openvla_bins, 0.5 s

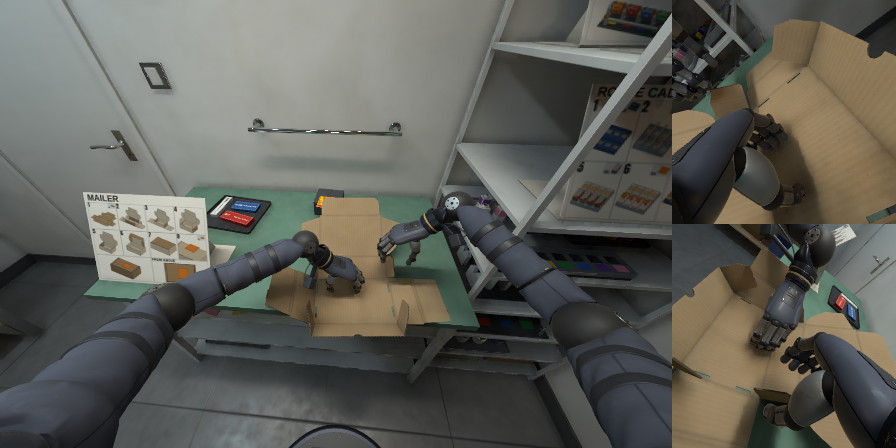R 181 106 665, -5 78 62, -99 -12 7, 58, tips 15 13 125, 21 87 125, 4 84 125, -12 86 122, -27 88 109. L 25 207 707, 1 74 67, -100 1 0, 59, tips 16 -10 124, 21 -85 125, 4 -84 125, -13 -86 122, -28 -88 109. Base. Head 5 42. Camera 1441, 0 -75 -67

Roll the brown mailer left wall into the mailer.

127 144 169 114 91 113 166 128 128 128 128 128 128 128 128 128 128 128 128 128 128 128 128 128 128 128 128 128 162 128 128 128 128 128 128 128 128 128 128 128 128 128 128 128 128 128 128 128 128
